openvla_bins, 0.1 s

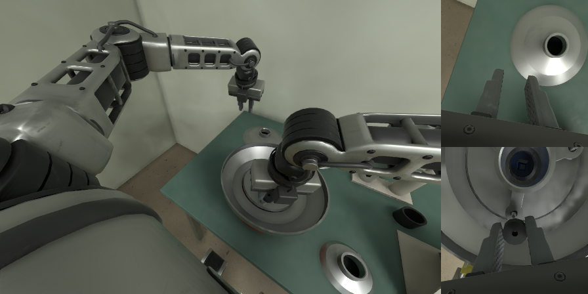R 117 115 355, 2 60 80, 100 5 -6, 26. L 99 -153 577, 15 45 88, 91 30 -30, 27. Base. Head 35 45. Camera 489, 0 -71 -71

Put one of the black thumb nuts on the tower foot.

128 127 131 128 127 128 0 128 128 128 128 128 128 63 128 128 128 128 128
